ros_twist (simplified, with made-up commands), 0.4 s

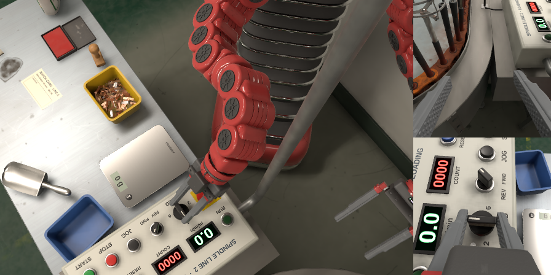R 686 -217 265, 49 -43 -75, -71 -71 -5, 37. L 685 143 326, 57 -61 -56, -68 -73 10, 80. Camera 830 -138 1169, -33 -5 -94, -17 99 0

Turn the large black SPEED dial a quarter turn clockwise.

right_twist: {linear: {x: 0.001, y: 0.001, z: 0.000}, angular: {x: -0.01, y: 0.00, z: -0.01}}
right_gripper: {position: 0.054}
left_twist: {linear: {x: 0.000, y: 0.001, z: 0.000}, angular: {x: 0.00, y: 0.00, z: 0.00}}
left_gripper: {position: 0.080}
